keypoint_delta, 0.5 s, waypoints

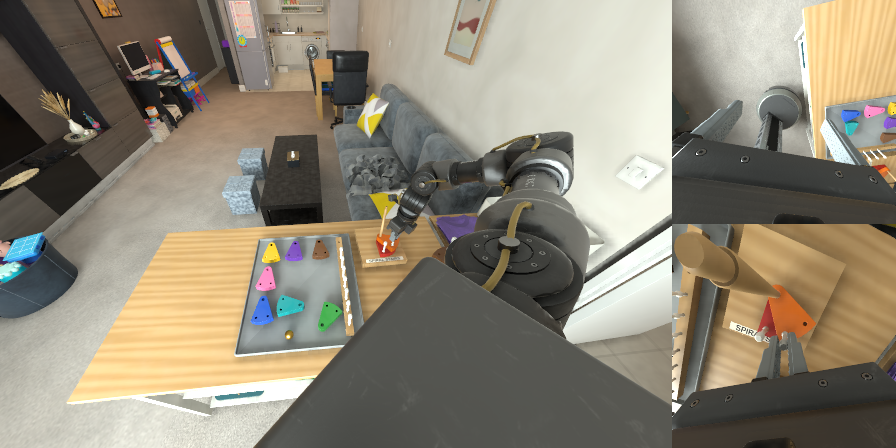R 223 637 569, -11 99 13, 76 0 65, 11. L -495 327 -10, 0 100 0, 32 0 95, 110. Base. Head -45 45. Camera 756, 0 71 71, 100 0 0

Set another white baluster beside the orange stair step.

R500502500486499488513499512 L500500500 B500500500
